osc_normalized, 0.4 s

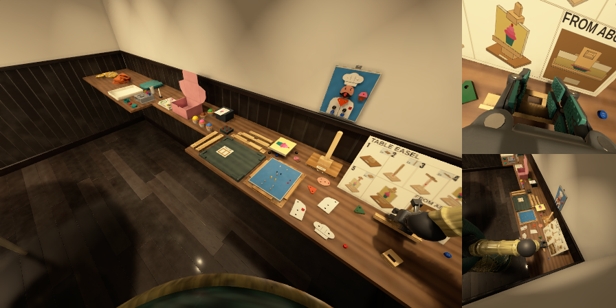R 612 -654 57, 56 -41 -72, -59 -81 0, 43. Base. Camera 134 11 747, 75 11 -65, 15 -99 0

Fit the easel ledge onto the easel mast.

[-0.011, 0.011, 0.059, 0.005, -0.002, 0.002, 0.40, 0.000, 0.000, 0.000]
